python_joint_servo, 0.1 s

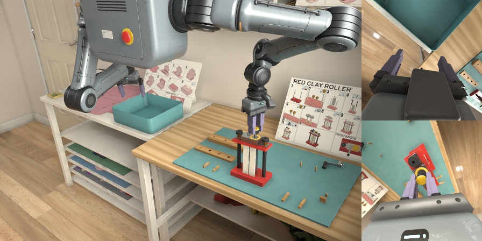R joints 70 69 -107 135 -67 -30 80, 252 -289 223, 1 1 -100, -95 33 0, 25. L joints -31 -3 13 137 42 -91 -25, 255 382 226, 23 12 -97, 49 -87 2, 94. Torso joints 684. Base. Camera -712 -811 783, 66 61 -43, 65 -76 -7
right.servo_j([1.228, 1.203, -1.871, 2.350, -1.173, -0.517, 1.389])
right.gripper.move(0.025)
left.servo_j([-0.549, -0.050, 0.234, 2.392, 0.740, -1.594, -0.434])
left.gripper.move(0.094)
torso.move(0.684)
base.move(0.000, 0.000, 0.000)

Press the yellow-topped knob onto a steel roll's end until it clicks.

right.servo_j([1.213, 1.200, -1.876, 2.336, -1.155, -0.528, 1.372])
right.gripper.move(0.000)
left.servo_j([-0.550, -0.050, 0.233, 2.392, 0.740, -1.593, -0.434])
